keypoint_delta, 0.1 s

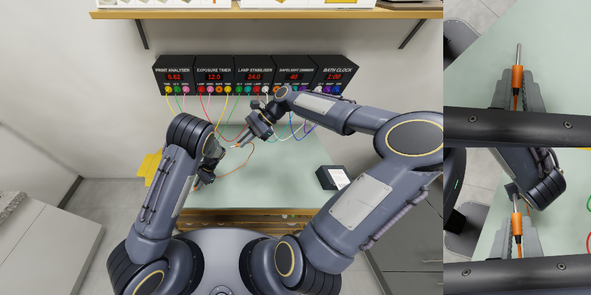R 77 440 393, -64 74 -23, -34 0 94, 12. L -125 698 328, -44 82 -36, -63 0 78, 12. Base. Head 0 50. Camera 739, 0 77 64, 100 0 0

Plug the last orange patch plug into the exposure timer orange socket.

R509492497489503536503503515 L508465515504501496487501514 B500500500
